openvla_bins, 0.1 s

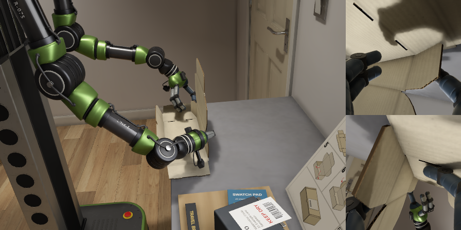R 99 81 1111, 31 0 95, -87 41 28, 65, tips 0 -20 147, 12 35 148, -12 88 138. L 61 -35 1309, 36 92 -16, 71 -15 69, 61, tips 0 40 146, 12 -38 146, -12 -38 146. Base. Camera 1423, -9 -88 -47

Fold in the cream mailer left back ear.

128 128 128 128 128 128 127 128 128 128 128 128 126 128 123 132 123 132 123 134 123 122 122 128 128 128 128 128 128 128 128 128 128 128 128
